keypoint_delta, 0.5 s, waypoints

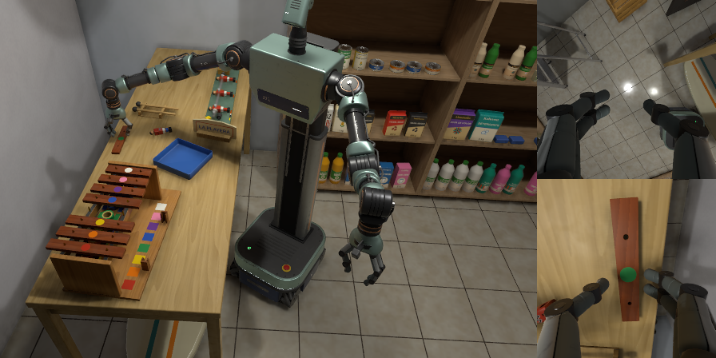R -639 1215 1614, 0 100 0, -100 0 0, 48, tips 0 -33 145, 12 32 147, -12 32 146. L 299 953 675, -2 98 -21, -80 11 59, 45, tips 0 32 145, 12 -31 146, -12 -31 146. Base. Camera 1260, 4 67 74, 100 -5 0

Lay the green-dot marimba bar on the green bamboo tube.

R498529499485500499514500498t500508500i500492500m500493500 L500500500t500500500i500500500m500500500 B500500500
